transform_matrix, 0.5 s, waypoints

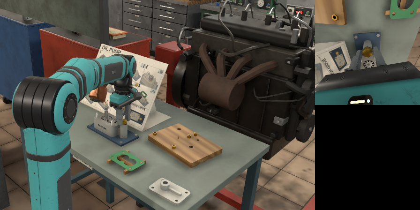R 546 305 925, 1 0 -100, -98 -20 -1, 35. Camera -257 -671 1583, 64 64 -42, 71 -70 4
matrix: 0.204 -0.979 0.007 0.546 -0.979 -0.204 0.001 0.305 0.000 -0.007 -1.000 0.925; gripper: 0.035

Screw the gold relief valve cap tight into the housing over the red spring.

matrix: 0.946 -0.323 0.001 0.546 -0.323 -0.946 -0.001 0.306 0.001 0.001 -1.000 0.926
